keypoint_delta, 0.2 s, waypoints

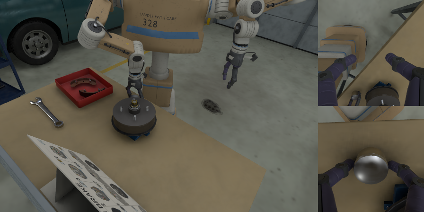R -75 722 880, 0 100 0, 74 0 -68, 57, tips 0 -37 146, 0 37 147. L 347 488 765, 0 100 -1, 2 -1 -100, 50, tips 0 33 146, 0 -33 147. Base. Camera 744, 5 65 76, 100 -8 0

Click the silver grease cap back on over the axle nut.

R500500500522500480478500520t500517496i500478495 Li500500500 B500500500
